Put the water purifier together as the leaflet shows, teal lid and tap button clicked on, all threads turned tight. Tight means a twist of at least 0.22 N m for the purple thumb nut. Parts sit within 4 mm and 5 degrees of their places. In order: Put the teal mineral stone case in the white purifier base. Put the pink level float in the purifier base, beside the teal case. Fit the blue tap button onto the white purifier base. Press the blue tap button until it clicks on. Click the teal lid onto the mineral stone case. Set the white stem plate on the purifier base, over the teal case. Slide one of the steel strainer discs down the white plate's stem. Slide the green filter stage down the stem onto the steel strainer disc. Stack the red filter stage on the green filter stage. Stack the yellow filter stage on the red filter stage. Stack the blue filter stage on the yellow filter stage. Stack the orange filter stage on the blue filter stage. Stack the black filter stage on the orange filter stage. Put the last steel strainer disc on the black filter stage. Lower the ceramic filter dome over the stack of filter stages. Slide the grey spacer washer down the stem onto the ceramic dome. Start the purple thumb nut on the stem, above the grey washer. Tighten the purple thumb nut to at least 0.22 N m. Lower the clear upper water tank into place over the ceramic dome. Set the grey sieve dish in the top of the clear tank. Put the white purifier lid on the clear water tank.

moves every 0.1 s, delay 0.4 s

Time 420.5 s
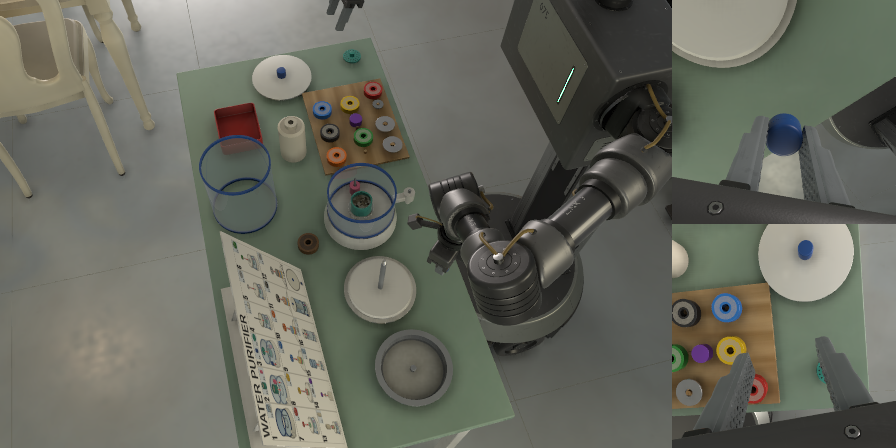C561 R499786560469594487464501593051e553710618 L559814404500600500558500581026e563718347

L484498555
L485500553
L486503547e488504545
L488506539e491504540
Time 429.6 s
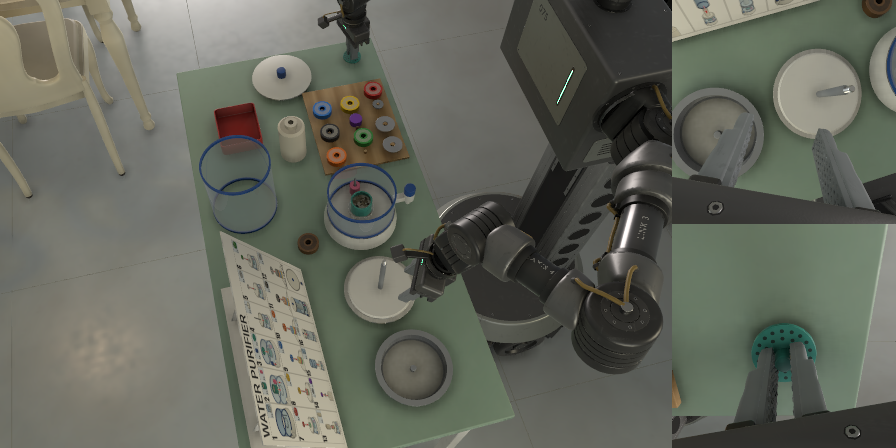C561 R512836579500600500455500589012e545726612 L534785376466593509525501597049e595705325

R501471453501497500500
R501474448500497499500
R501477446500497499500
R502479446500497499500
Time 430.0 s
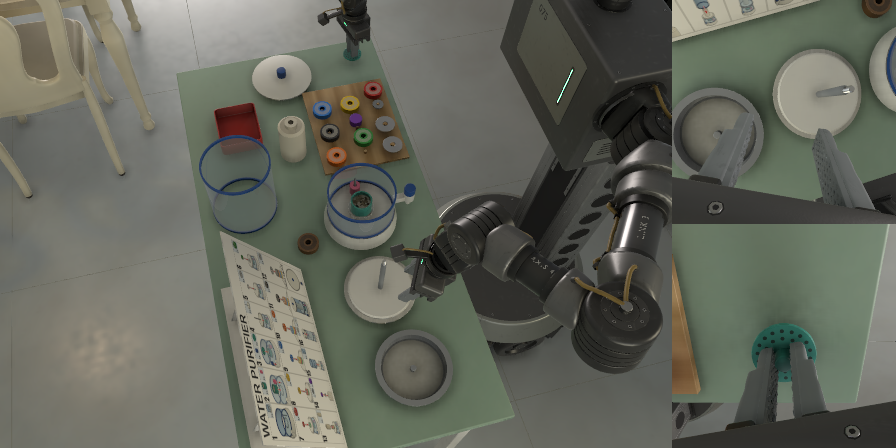C561 R512829575500600499454500589012e544723612 L534785376466593508525501597049e595705325

R502480444500497500500
R502482444500497500500e468490458
R502483443e469489453
R501484443500497500500e471488450
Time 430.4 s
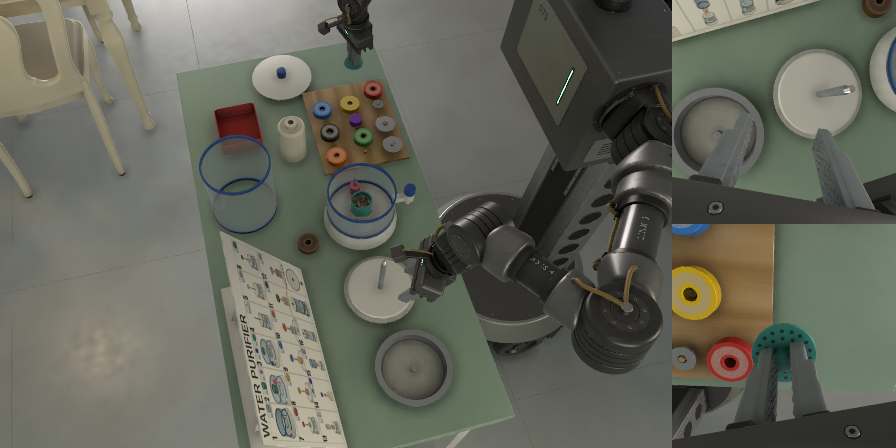C561 R512818554500600500450500587012e534719603 L534785376466593508525501597049e595705325

R502485444
R502486443499497500500
R502487442499497500500
R501488442500497500500e485491442
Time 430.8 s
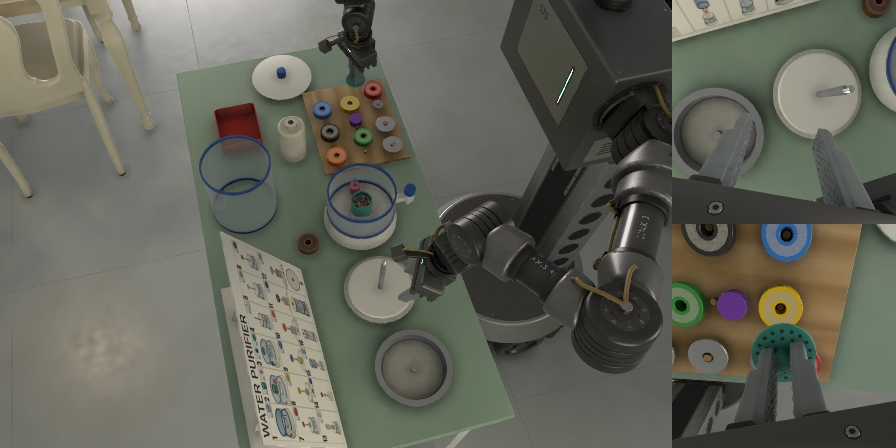C561 R513810531500600500447500585012e521715585 L534785376466593508525501597049e595705325

R502489442500497500500e489482438
R502491441500497500500e493481438
R501492441499497500500
R502495442499497500500
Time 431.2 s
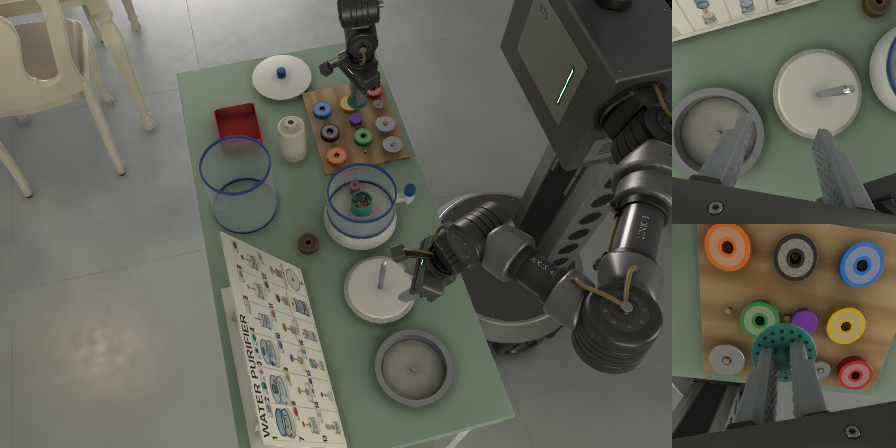C561 R513805508500600500443500582012e512712564 L534785376466593508525501597049e595705325

R502497443500497500500
R502500443500497500500
R502505443499497500500e509504446
R502510445499497500500
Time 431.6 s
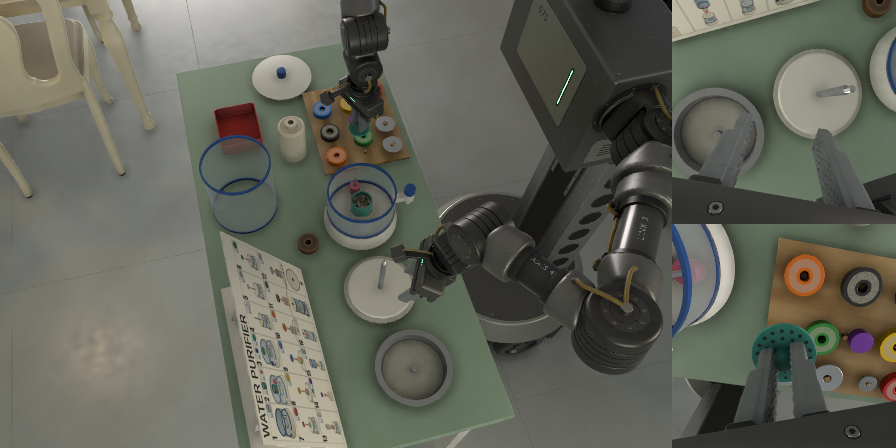C561 R514801484500600500440500580012e508706539 L534785376466593508525501597049e595705325

R501516454500497501500
R501521465500497501500
R500523480
R499520491
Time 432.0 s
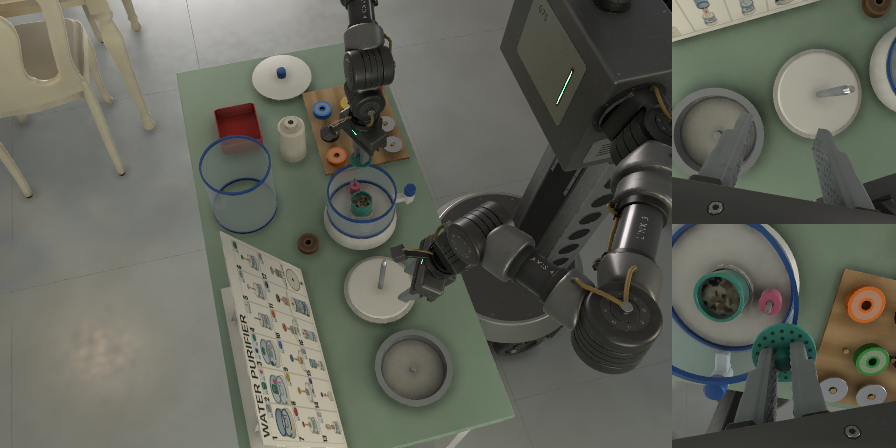C561 R515801461501600500437500577012e510708516 L534785376466593508525501597049e595705325

R500513498499499500500
R500504500
hold
hold
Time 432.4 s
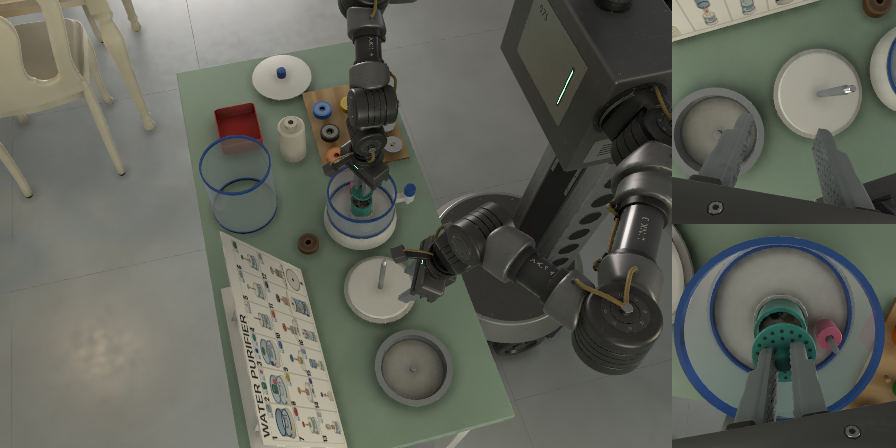C561 R515809446500600500434500575012e515714501 L534785376466593509525501597049e595705325

hold
R500504501
R500508501501500500500
R500510501
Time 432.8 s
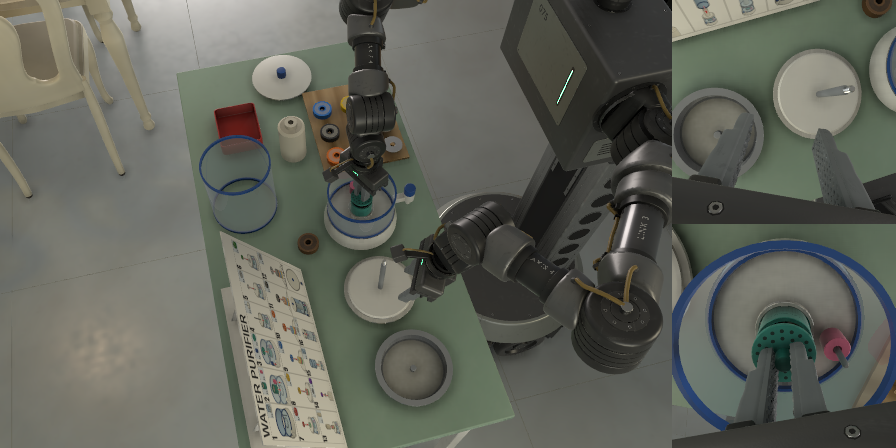C561 R515812445500600499433500575012e515716500 L534785376466593509525501597049e595705325

R500509500
R500507500
R500506500
R500507500
R500508500
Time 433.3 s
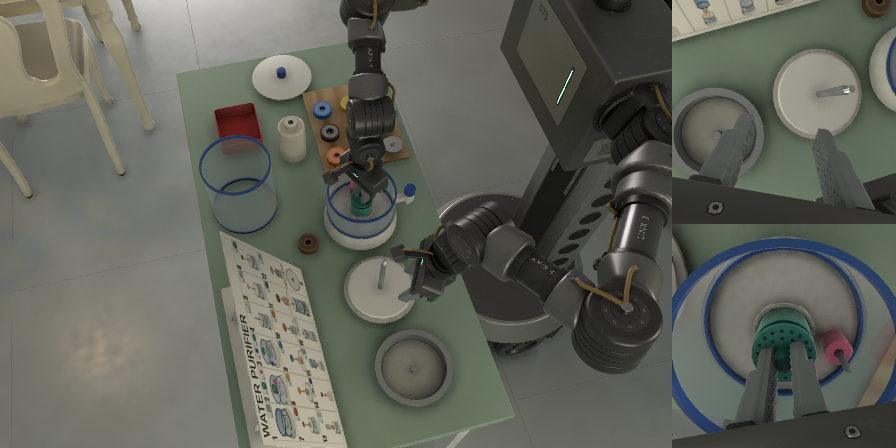C561 R515814445500600500433500575012e515718499 L534785376466593509525501597049e595705325

R500510500
R500512501
hold
hold
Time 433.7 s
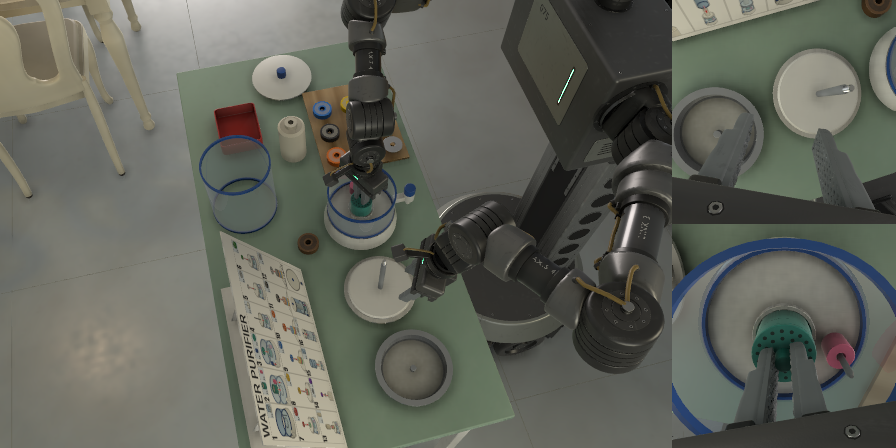C561 R515816445500600500433500575012e515719499 L534785376465593508525501597049e595705325

hold
R500506500500500500514 L495503507499501496484
R500499500e500494499 L491506516498502492500
R500488501499500500500e498486503 L485510527496504487500
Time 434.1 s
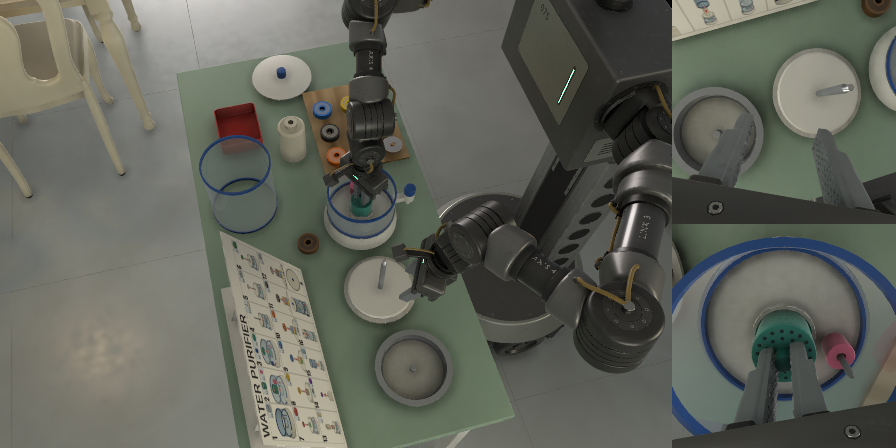C561 R515816445500600500433500575012e515719499 L535785376465593508525501597049e595705325

R497476504498500502524e495481511 L483512534495505484500
R491468517494499506500e488478533 L484512536495505484500
R485468531491498509500e483476553 L486511533495504486500e451492546
R479469541489497510500e484476567 L489509524496503488500e463489539
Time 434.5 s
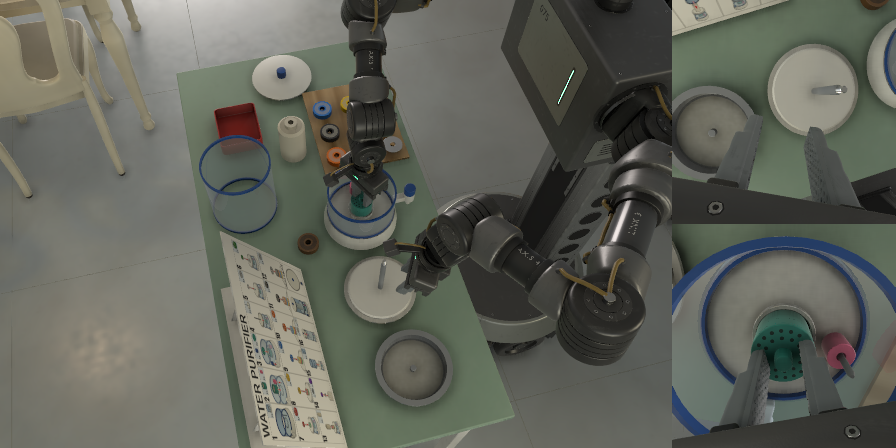C561 R515815445500600500433499575026e515719499 L532786380472596507527501596033e590704328

R477473545489497510500e488481571 L493507515497503491500e475491530
R477477546490497510500e493487574 L497504507
R478478546490497509500e499490575
R478479547490497509500e505494577 L501500499500500500500
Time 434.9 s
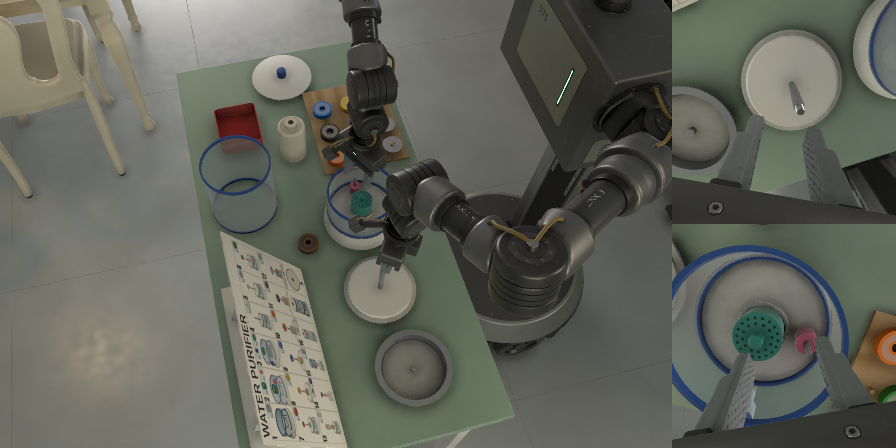C561 R510803453490599491432500573050e511710511 L526791393494600502534500594033e567701345

R478480547490497509500e511499577
R476482549490497510500e518503580
R477483548490498510500e524508577
R479486545490498510500e530513575
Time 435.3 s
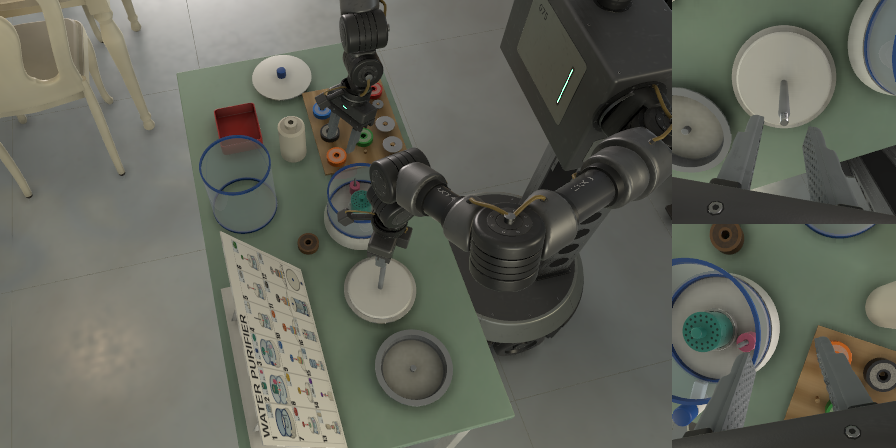C561 R501794472478595476429501570050e508704540 L525793396500600500536500593033e561699353

R482489538490498510500e532516565
R486494528491498508500
R491498517493498506500
R495500508496499504500
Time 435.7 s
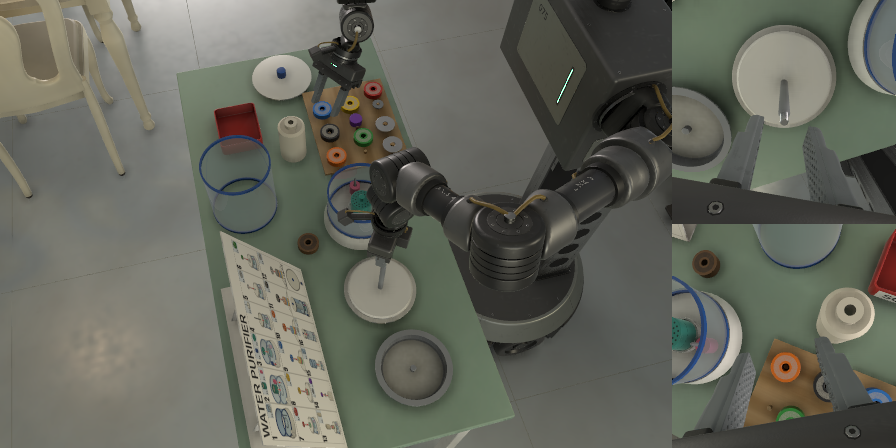C561 R492786492466586462426501567050e515705572 L525793396500600500536500593033e561699353

hold
hold
hold
hold
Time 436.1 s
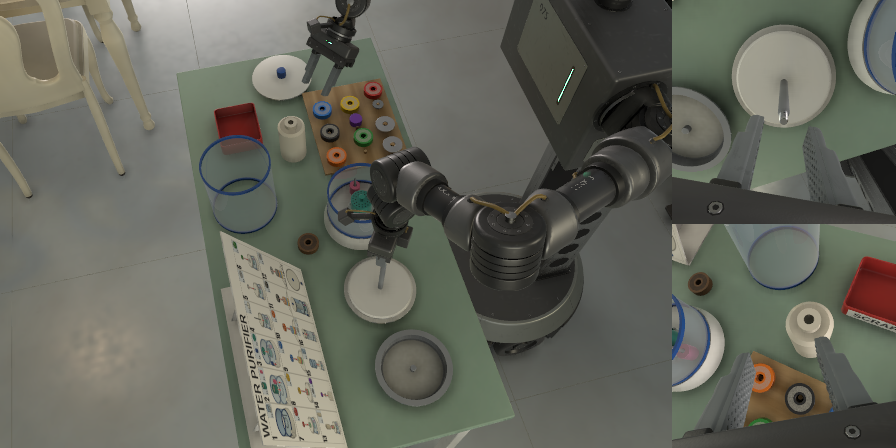C561 R487784502459577452424500565050e526711593 L525793396500600500536500593033e561699353

L501511501
L501523500
L502534500
L501537500
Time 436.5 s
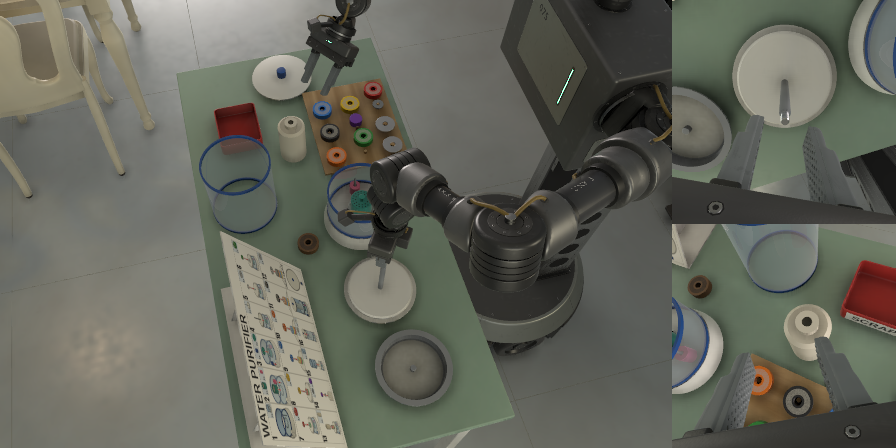C561 R487784502458577451424500565050e528712595 L525793396500600500536500593033e561699353

L502536500
R500500500 L501530500e496519504
L500521500500500500500
L500514500
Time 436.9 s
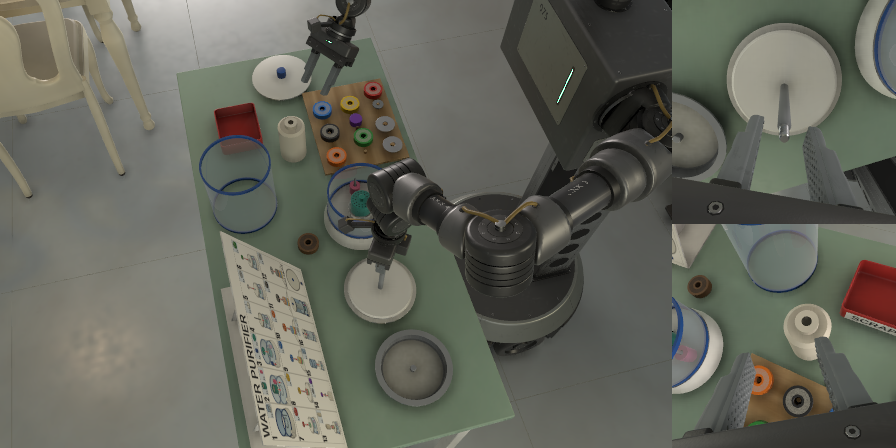C561 R487784502458577451424500565050e528712595 L525803396500600500536500593033e559705353

L500508500
hold
hold
L501499500500500500466
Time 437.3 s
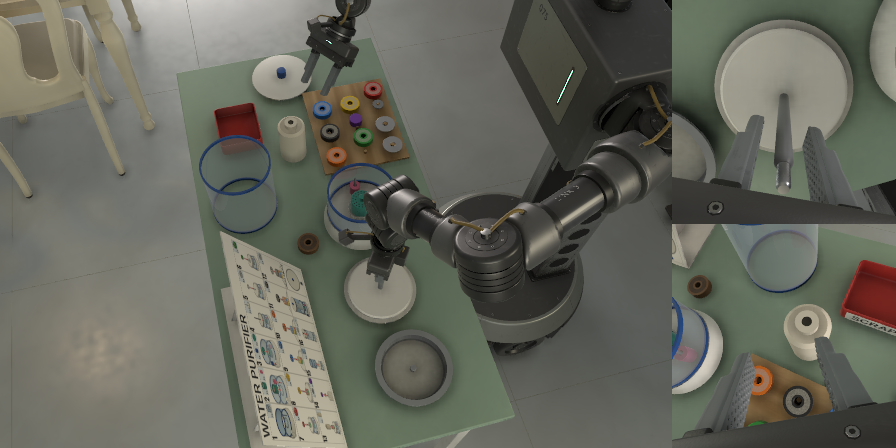C561 R487784502458577451424500565050e528712595 L525814396500600500536500593033e558713355

hold
hold
hold
hold
hold
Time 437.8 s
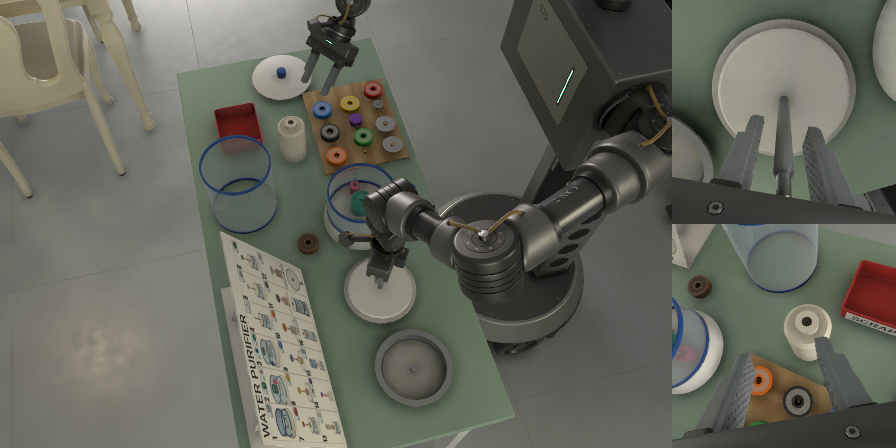C561 R487784502458577451424500565050e528712595 L525815396500600500536500593033e557715355

L500498500
L500489500
L499477500
L499461502
L500449504e505464499
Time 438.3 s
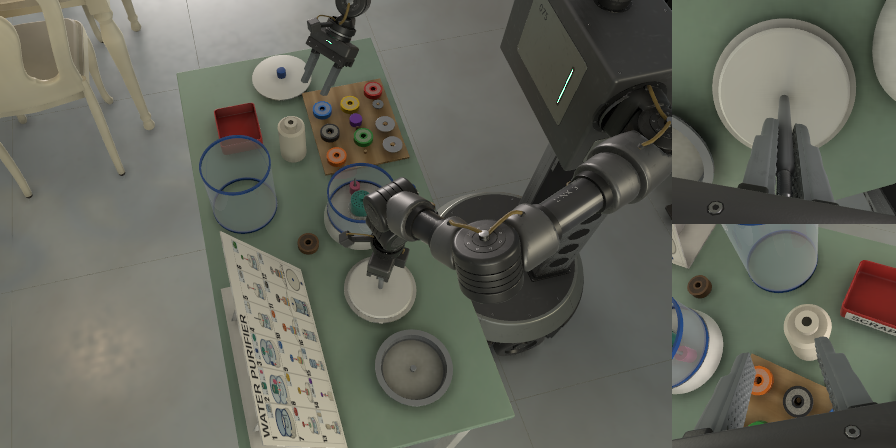C561 R487784502458577451424500565050e528712595 L526815396500600500536500593011e557715355

L499442508e505459502
L498442511e504458507
L496444517e502453515
L495447523e500455521
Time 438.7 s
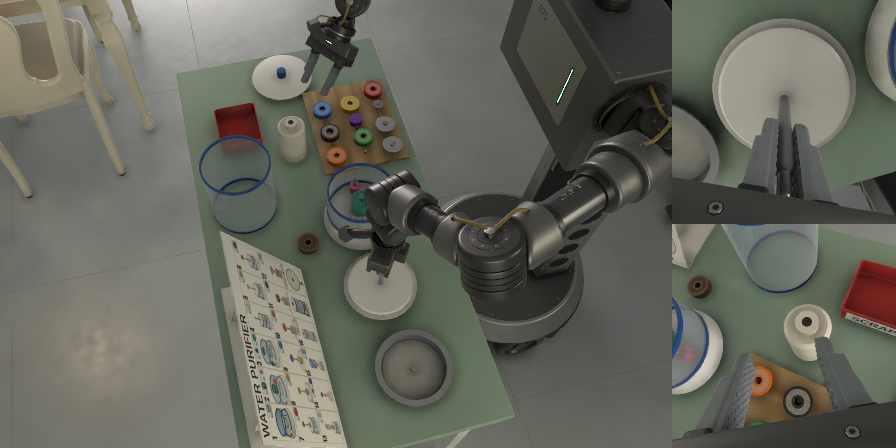C561 R486784502458577451424500565050e528712595 L525807396500600500536500593011e558709354

L493454533e495465527
L491463543e489475534
L489479550e483486541
L487494554e479496546
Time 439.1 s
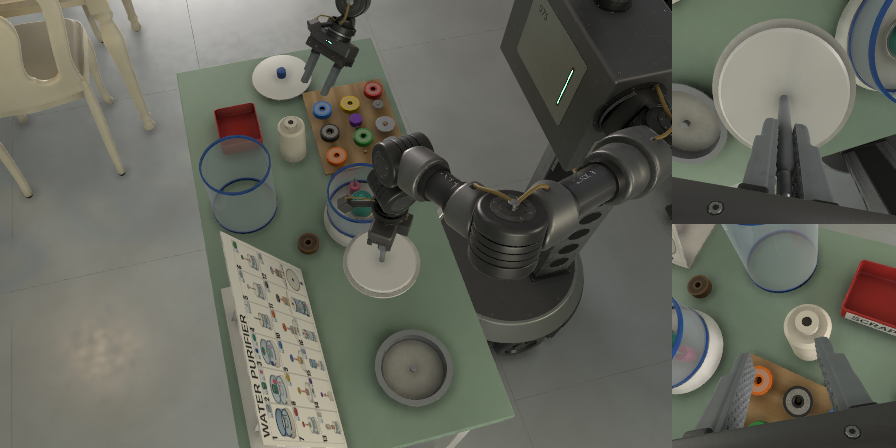C561 R487784502458577451424500565050e528712595 L524784401500600500535500593011e560692357

L488509555e477508547
L489518552e478514545
L491522543e481518539
L493522534e486516532
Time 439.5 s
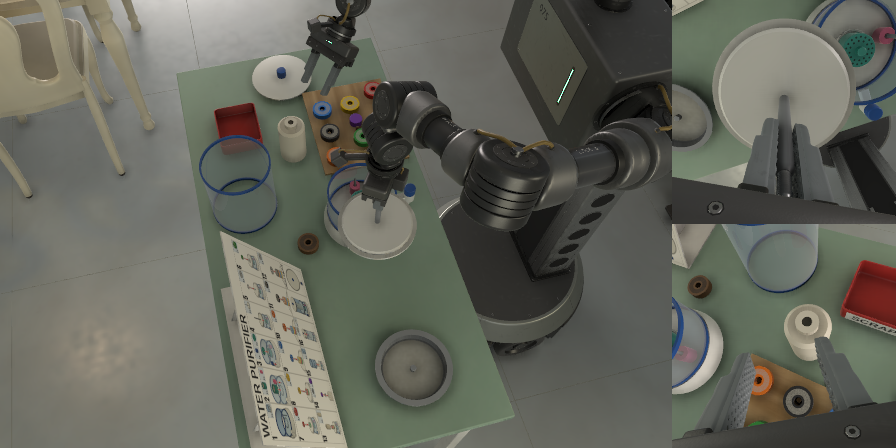C561 R487784502458577451424500565050e528712595 L521769417500600500535500593011e556680370

L495520524
L497516516
L498508508
L500503502
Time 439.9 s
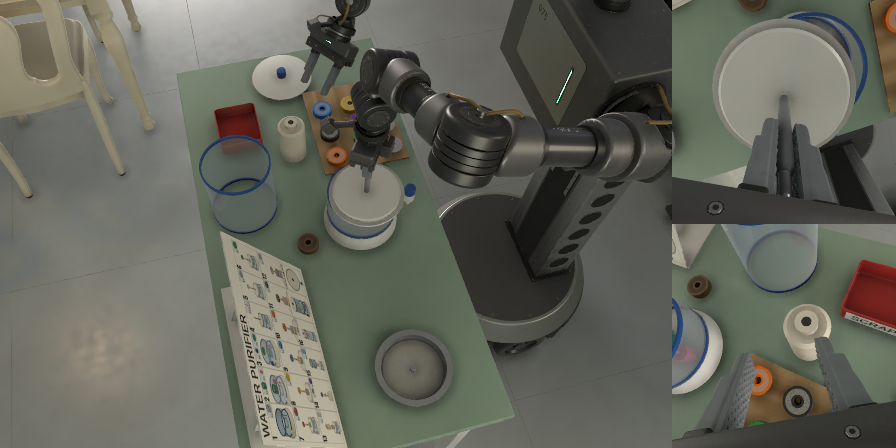C561 R486784502458577451424500565050e528712595 L516775438501600500536500593011e547685389

hold
L501499499
hold
hold
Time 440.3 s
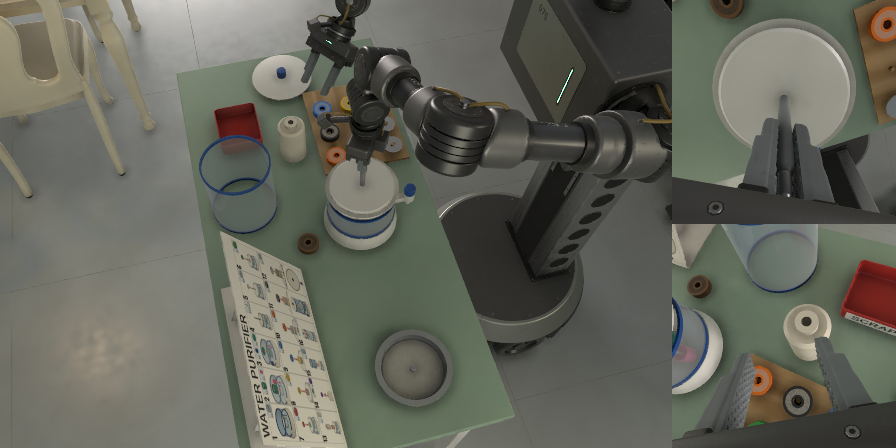C561 R486784502458577451424500565050e528712595 L515782445500600500535500593011e544690396

L500499500
L500501500
L501504499
L501505499
L501505499
L500505500
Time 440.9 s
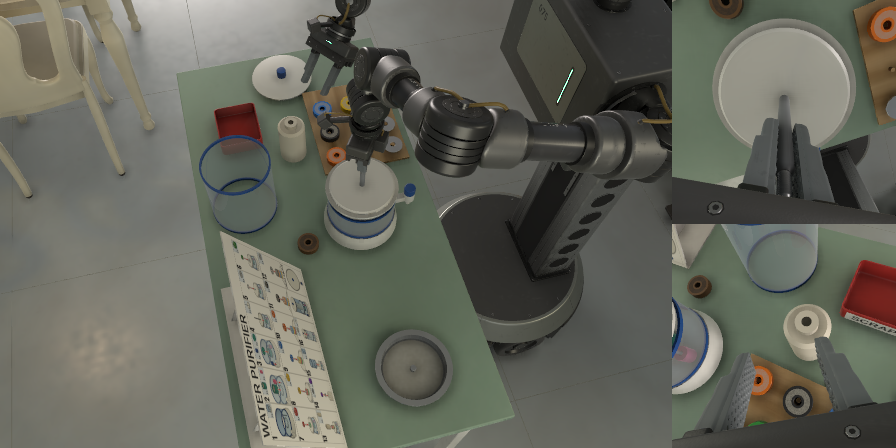C561 R486784502458577451424500565050e528712595 L515782445500600500536500593011e544690396

L500506500
L500505500
L501502500
hold
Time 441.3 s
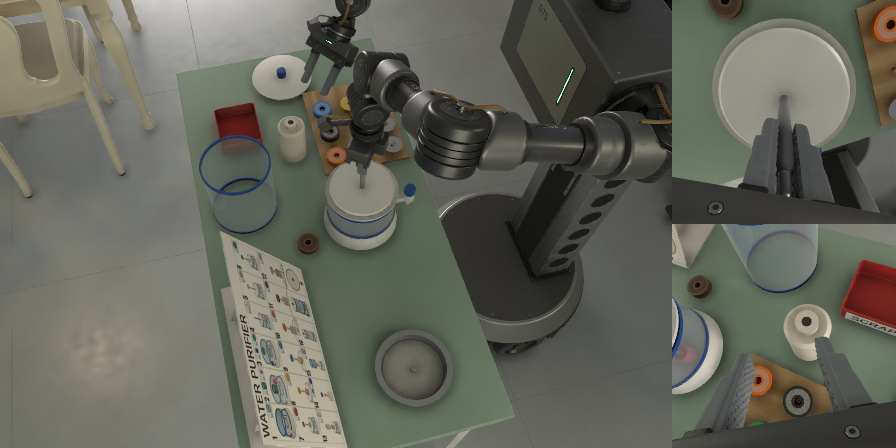C561 R486784502458577451424500565050e528712595 L515784445500600500536500593011e544692396

hold
hold
R508506500500495500514 L500500500500500501513
R517513500500490500500 L500498500
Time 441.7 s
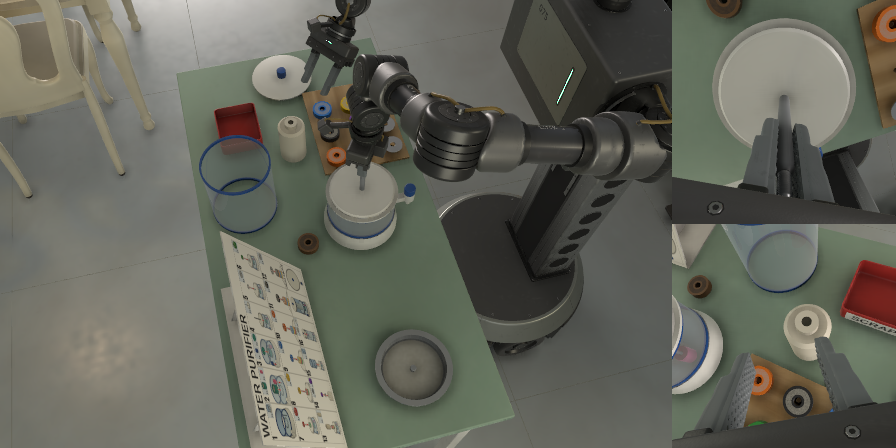C561 R487784502458577451424500565050e528712595 L515786445500600500536500593011e543693396

R530523501500486500500 L500488500
R539530501500483500500 L500474500
R545535501500481500500e511521511 L501459497500500501500
R547537501500481500500e510520511 L503453490500499502526
R547537501500482500500e509521508 L507464473501497504500
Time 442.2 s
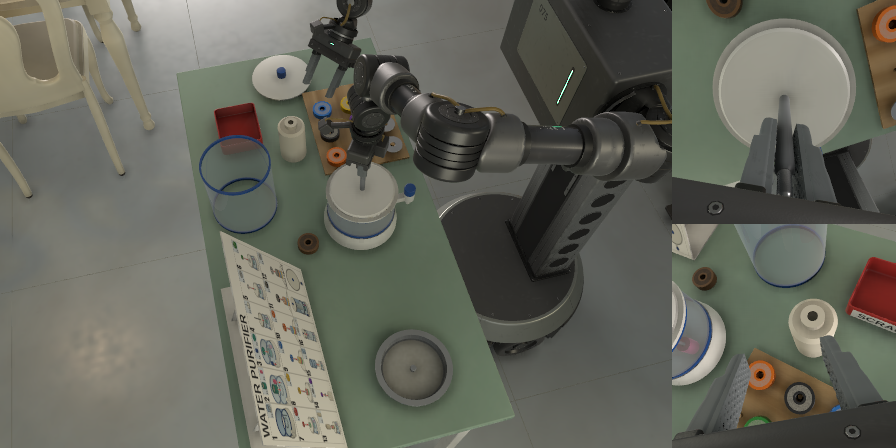C561 R490786502461577449420500560064e529714596 L515786445500600500535500594021e543693396

R548537501500482500500e509523507 L511481455502496506500
R547538501500481500500e507523503 L514496444502496506500
R545537501500481500500 L514503442502496506500
R540534502500482500500 L514508443502496506500e528505444
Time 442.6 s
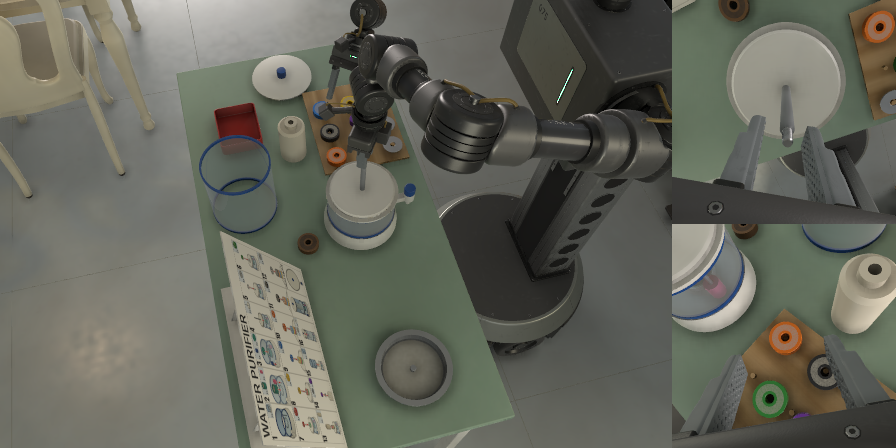C561 R506800503475577441408500539064e533722601 L515771444498600500535501594038e547683393

R534530503500484499500 L515510445501496506500
R524523502500487499500 L515511446501496505500
R515516501500490500500 L514513445501496505500
R507508500 L514515444501496505500
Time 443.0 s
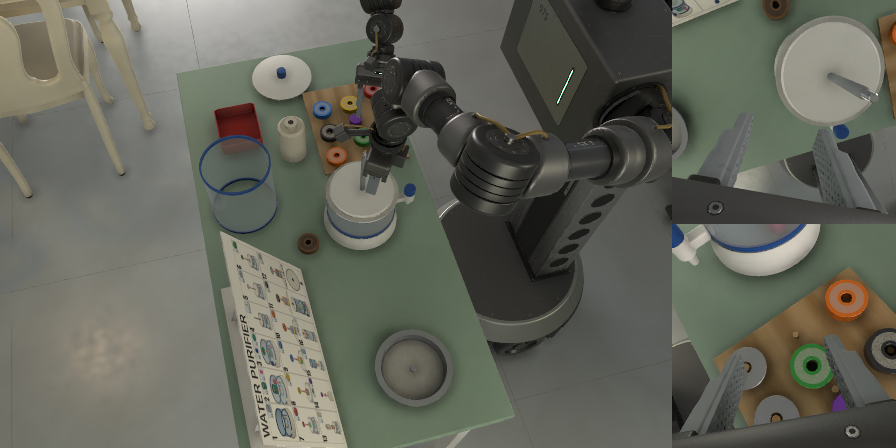C561 R525815503491577437401500513064e536731602 L520767423489599502530501595050e556681371

R503503500500498500500 L514516445501497505500e542518455
L514516447501497506500e545520458
R500500501 L514517448502496506500e548520462
L513518452502496505500e546521468
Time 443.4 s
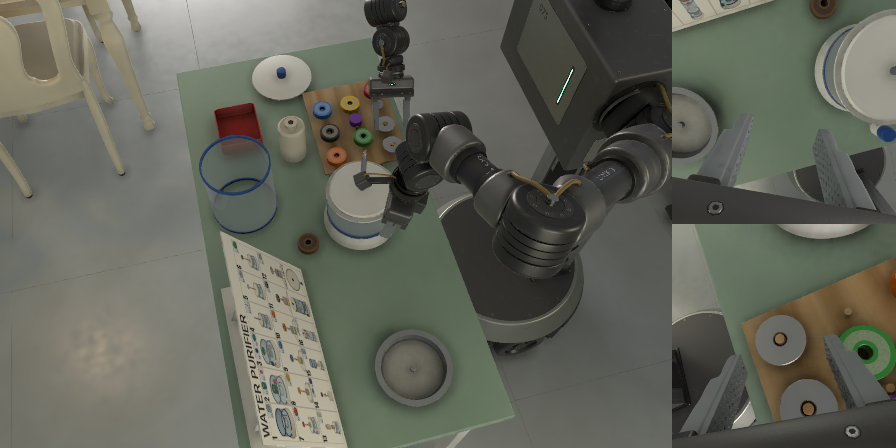C561 R536825504504577436400500494064e536737601 L526772401481598504524501597050e569685349

L511518457501497505500
L508516467501497505500
L505513477501497505500
L502508488500498503500
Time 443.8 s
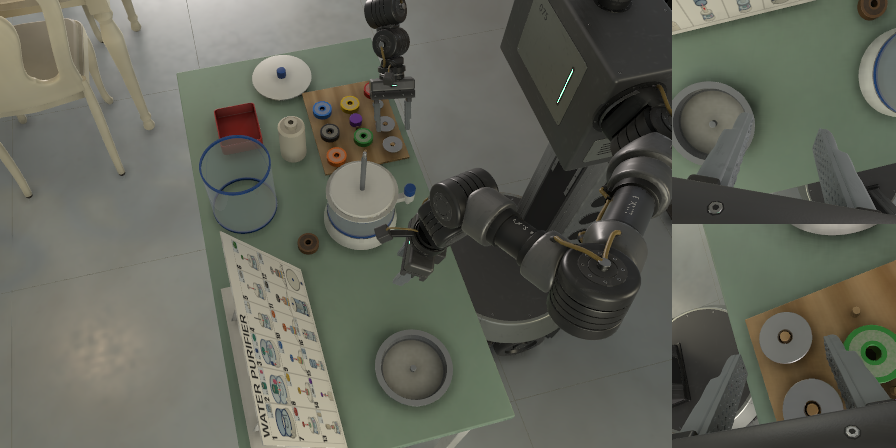C561 R537826504505577436400500492064e536737601 L531778379473596505519501598050e587693331

hold
L500500500
hold
hold
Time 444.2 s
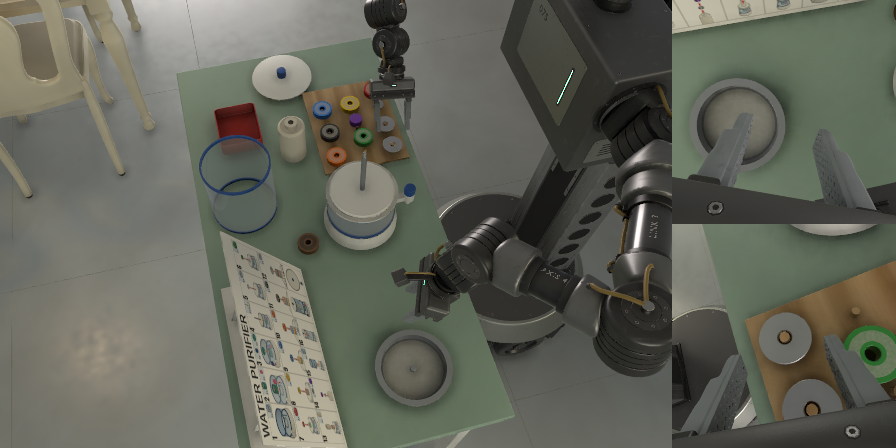C561 R537826504505577436400500492064e536737601 L535785364466594505515500599050e602702323

R501502490 L500500500
R502504481
R502507479
R501509484
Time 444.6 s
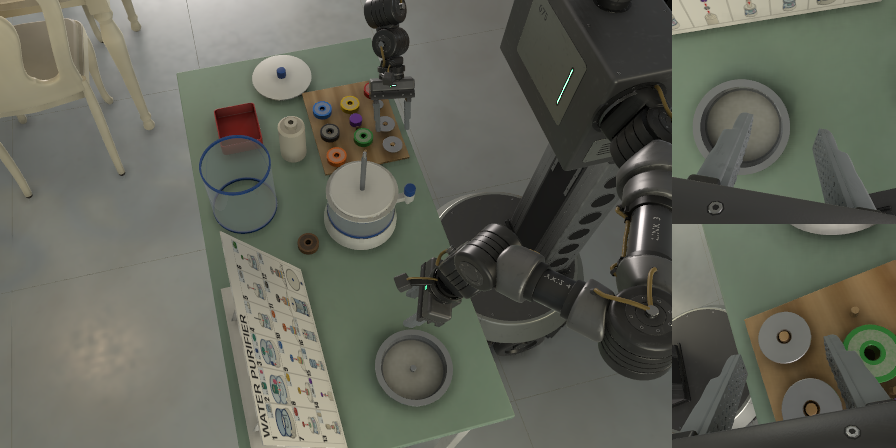C561 R537826504505577436400500492064e536737601 L535786364465594505514500599050e603703322

R500511491
R500511497e497506493
R500510500e499504497
R500508500e500504498
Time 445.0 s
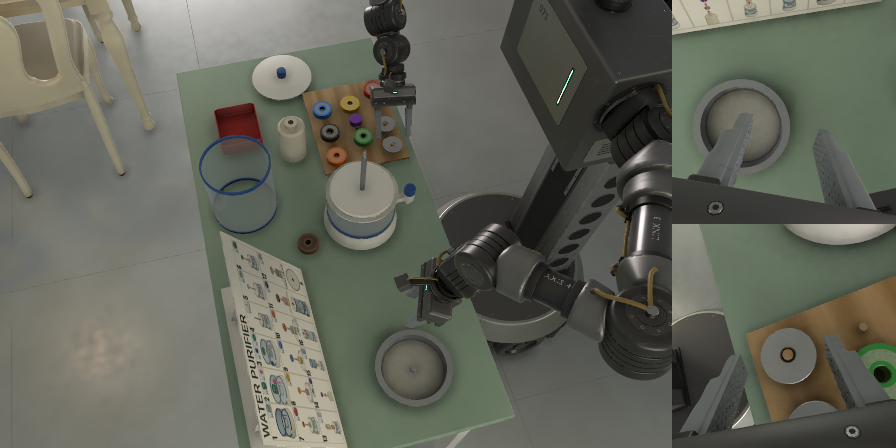C561 R537828498505577436400500492064e532740596 L535786363465594505514500599050e603703322

Re501504499
hold
hold
R500500500500500500475
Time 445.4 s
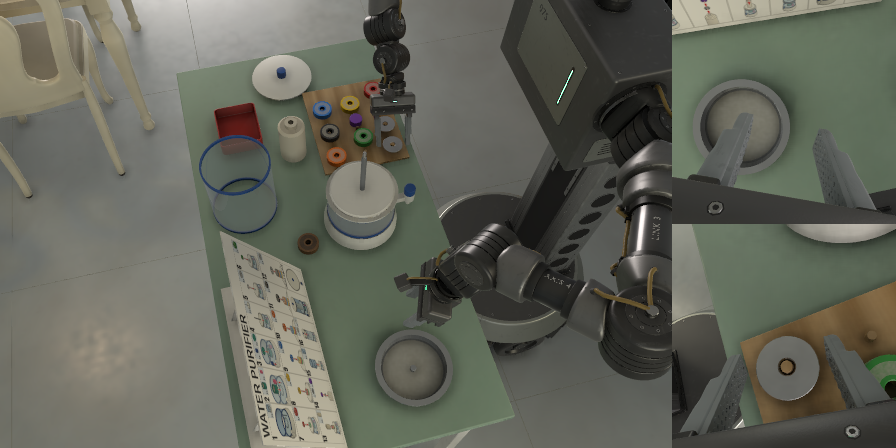C561 R537832496505577436400500492064e531743593 L535786364465594505514500599050e603702322

R500500500
hold
hold
hold
hold
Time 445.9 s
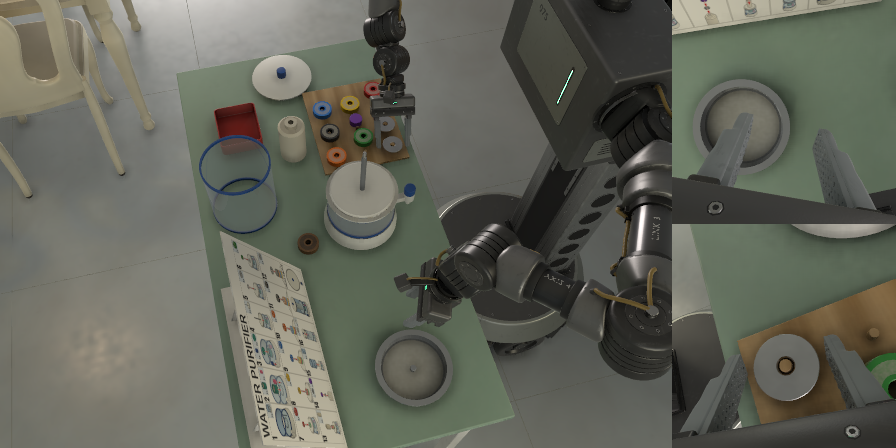C561 R537833496505577436400500492064e531744593 L535786364465594505514500599050e603702322

R500498500
R500490500
R500479499
R498465496e495478503
R496454490e491472500
